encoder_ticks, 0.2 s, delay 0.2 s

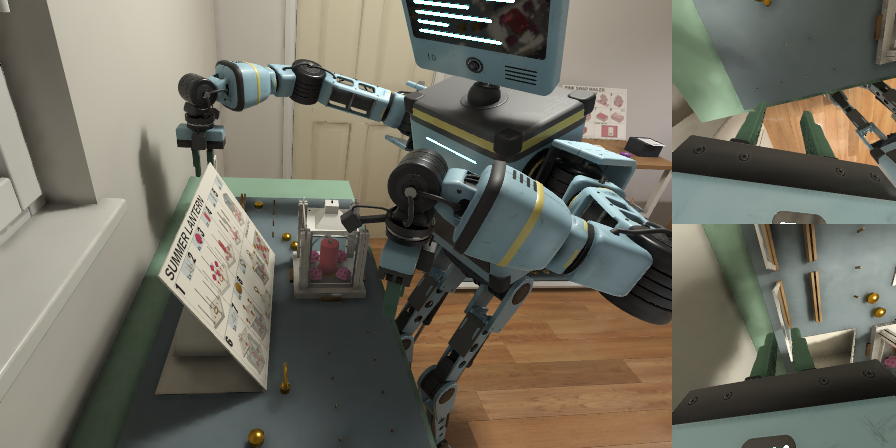R joints 127 33 -114 51 -70 87 -53, 636 -359 1062, 1 0 -100, -93 37 -1, 20. L joints 119 52 -85 102 98 -101 2, 483 279 1092, 0 0 -100, -76 -65 0, 47. Torso joints 460. Base. Camera 827 648 1514, -45 -73 -51, -88 47 8
3488,2423,752,2629,1251,3043,1440,20,3400,2636,1086,3207,3164,897,2072,47,460,0,0,2048

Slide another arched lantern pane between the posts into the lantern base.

3445,2431,751,2650,1237,2994,1453,20,3400,2636,1086,3207,3164,897,2072,47,460,0,0,2048
